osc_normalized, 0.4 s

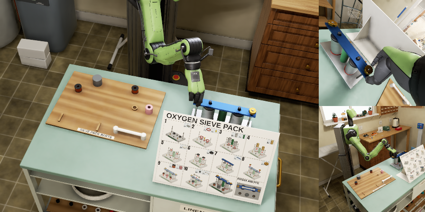R 583 -277 150, 0 0 -100, 90 -43 0, 24, tips 16 19 124, 15 74 125, 6 44 74, -10 40 66. Base. Camera 1391 -1108 1500, -49 39 -78, 58 81 4

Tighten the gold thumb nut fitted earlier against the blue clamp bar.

[0.010, 0.040, -0.002, 0.002, 0.000, 0.037, 0.49, 0.000, 0.000, 0.000, 0.000, 0.000, 0.000, 0.000, 0.000, 0.000, 0.000, 0.000, 0.000, 0.000, 0.000, 0.000]
